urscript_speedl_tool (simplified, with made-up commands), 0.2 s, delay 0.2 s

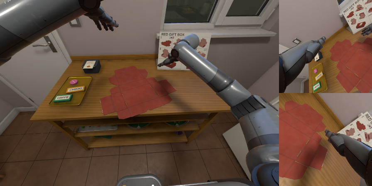R 189 408 553, 5 98 -17, -32 18 93, 28, tips 59 102 75, 33 140 100, 6 153 102, -22 145 97. L -135 170 449, 0 100 0, 7 0 -100, 27, tips 58 -103 74, 33 -140 100, 6 -153 101, -22 -144 97. Base. Head -4 47. Camera 1404, 0 73 68, 100 0 0

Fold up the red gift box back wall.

right: speedl(in_tool([-0.004, 0.024, 0.059, 0.00, -0.01, -0.04]), a=5)
right: rq_move(182)
right: set_thumb([0.004, -0.003, -0.005])
right: set_index([-0.001, 0.006, -0.006])
right: set_middle([0.000, 0.000, 0.000])
right: set_ring([0.002, 0.000, -0.005])
left: speedl(in_tool([-0.028, 0.016, 0.189, -0.12, 0.04, -0.23]), a=5)
left: rq_move(184)
left: set_thumb([0.000, 0.000, 0.000])
left: set_index([0.000, 0.000, 0.000])
left: set_middle([0.000, 0.000, 0.000])
left: set_ring([0.000, 0.000, 0.000])
set_base([0.000, 0.000, 0.00])
set_head([0.00, 0.00])
